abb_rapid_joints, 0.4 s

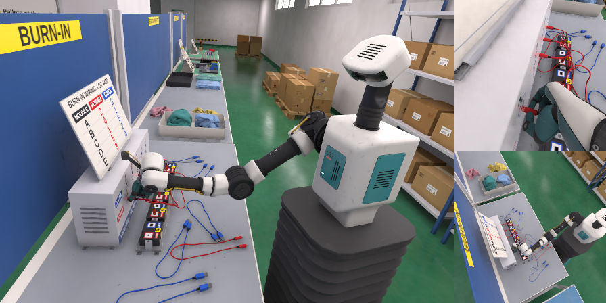R joints 46 6 56 -21 -85 118, 650 -366 950, 54 13 -83, -31 -89 -34, 0, tips 17 35 106, 19 56 108, 7 45 63, -10 43 56, -22 42 50. Torso joints 402. Base. Camera 607 555 1619, -31 -84 -44, -95 31 8
MoveAbsJ [46.3,5.8,56.2,-20.6,-85.3,118.0], vmax, fine, tool0;
g_MoveTo 0.0;
Set_thumb [17.1,35.3,106.4];
Set_index [18.6,55.5,108.1];
Set_middle [6.6,45.0,62.8];
Set_ring [-10.2,43.3,55.6];
Set_little [-22.0,41.6,50.5];
Set_torso [401.5];
Set_base [0.0,0.0,0.0];

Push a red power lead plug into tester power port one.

MoveAbsJ [46.3,5.8,56.4,-20.5,-85.5,117.9], vmax, fine, tool0;
g_MoveTo 8.6;
Set_thumb [17.0,27.7,106.5];
Set_index [17.8,63.9,108.0];
Set_middle [6.6,44.5,64.3];
Set_ring [-10.3,42.9,56.4];
Set_little [-21.6,41.6,50.6];
Set_base [-0.2,0.1,0.0];
